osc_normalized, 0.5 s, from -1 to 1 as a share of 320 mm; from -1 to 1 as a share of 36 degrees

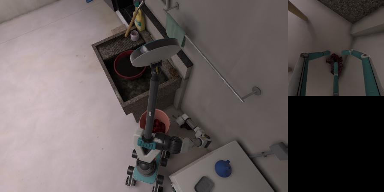R 617 -221 174, 34 3 -94, 57 -80 18, 45, tips 0 -29 200, 25 14 199, -25 14 200. Base. Camera -54 -151 2230, 39 19 -90, 27 -96 -9

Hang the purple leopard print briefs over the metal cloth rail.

[-0.054, -0.108, -0.153, -0.086, 0.164, 0.077, 0.79, 0.000, 0.033, -0.006, -0.032, -0.018, -0.004, 0.034, -0.018, -0.006, 0.000, 0.000, 0.000]
